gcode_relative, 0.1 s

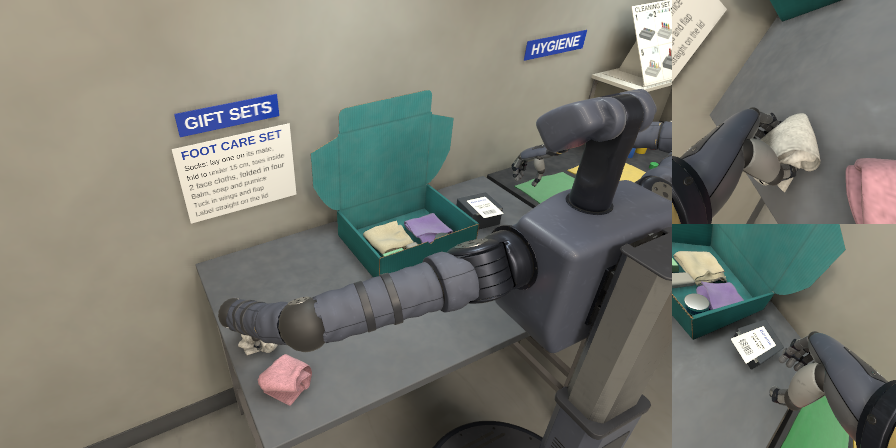R 534 -387 1003, 0 0 -100, 94 33 0, 40, tips 15 19 124, 21 74 125, 4 74 125, -12 75 122, -28 77 109. L 462 568 815, -3 1 -100, -86 51 3, 45, tips 15 -21 124, 21 -82 125, 4 -81 125, -12 -79 122, -27 -81 109. Base. Camera -423 730 1809, 74 -33 -58, -43 -90 -3

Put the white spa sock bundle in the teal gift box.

T1 G91 G1 X0.0 Y0.0 Z0.0 A0.0 B0.0 C0.0 S40.3
T2 G91 G1 X0.0 Y0.0 Z0.0 A0.0 B0.0 C0.0 S57.3
T2 M100 (thumb) 0.0 5.6 0.2
T2 M100 (index) 0.0 -1.5 -0.2
T2 M100 (middle) 0.0 -1.4 -0.3
T2 M100 (ring) 0.0 -3.3 0.0
